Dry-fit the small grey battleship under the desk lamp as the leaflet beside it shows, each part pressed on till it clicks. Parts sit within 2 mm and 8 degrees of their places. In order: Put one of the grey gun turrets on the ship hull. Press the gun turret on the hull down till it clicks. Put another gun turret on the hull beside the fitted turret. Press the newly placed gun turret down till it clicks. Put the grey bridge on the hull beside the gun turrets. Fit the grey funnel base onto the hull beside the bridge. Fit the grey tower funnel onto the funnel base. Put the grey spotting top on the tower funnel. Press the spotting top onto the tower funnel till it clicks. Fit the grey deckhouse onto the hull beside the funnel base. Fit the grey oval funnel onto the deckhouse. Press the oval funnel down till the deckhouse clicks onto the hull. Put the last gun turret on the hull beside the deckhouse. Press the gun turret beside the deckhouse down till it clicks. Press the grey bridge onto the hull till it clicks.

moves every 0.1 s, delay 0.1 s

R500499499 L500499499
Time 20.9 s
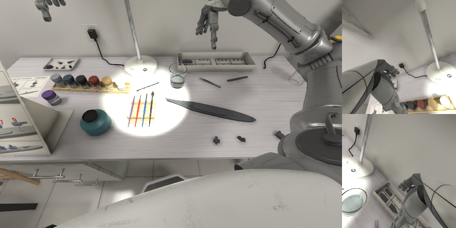C556 R534565385500600500472500596104t509490633i525612635m507613635r489613631e613558331 L417534364500600500527500404104t509510633i525388635m506387635r489387631e366522282 E484556

E509497
E533491
E566481
E599472
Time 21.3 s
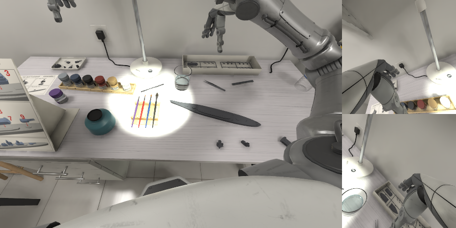C555 R545565381500600500480500598104t509490633i525612635m507613635r489613631e620559322 L427535370500600500520500402104t509510633i525388635m506387635r489387631e371523291 E488554

E622465
E631463
E623465
E601472
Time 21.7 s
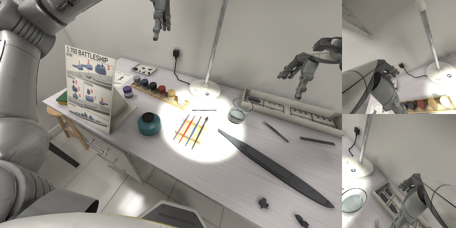C547 R612568338500600500530500595104t509490633i525612635m507613635r489613631e649561250 L503537386500600500470500405104t509510633i525388635m506387635r489387631e416525345 E517546

E567481
hold
hold
hold
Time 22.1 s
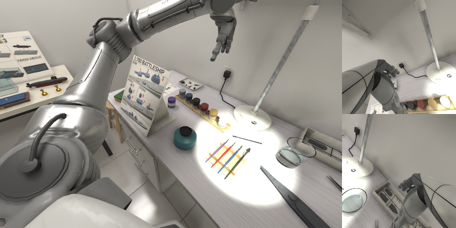C542 R638570300500600500556500583104t509490633i525612635m507613635r489613631e648563205 L547539377500600500444500417104t509510633i525388635m506387635r489387631e452527363 E534541

hold
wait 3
Li499500500m500503500
Li497500500m499521497r499514501
Li494500500m499551481r498542493
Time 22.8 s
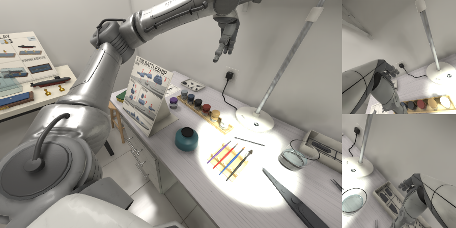C542 R639570299500600500557500582104t509490633i525612635m507613635r489613631e648563204 L549539377500600500443500418104t509510633i524387635m506390635r489387631e453527363 E534541

Li493500500m500559455r500565464
Lm501540451r501551445
Lm501514466r502525454
Lm501501488
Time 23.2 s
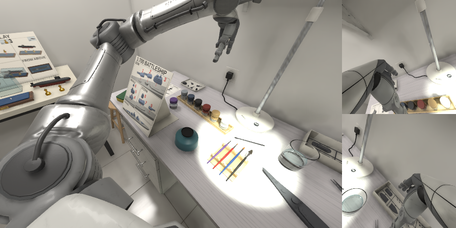C542 R639570299500600500557500582104t509490633i525612635m507613635r489613631e648563204 L549539377500600500443500418073t509510633i517389635m506452588r488456587e453527363 E534541

Lm500500496r501501493
Lt500497501i499501500r500500495
L495495499500499500500t501494501i499504501r500499496
L489489498500498500500t501491500i499507500
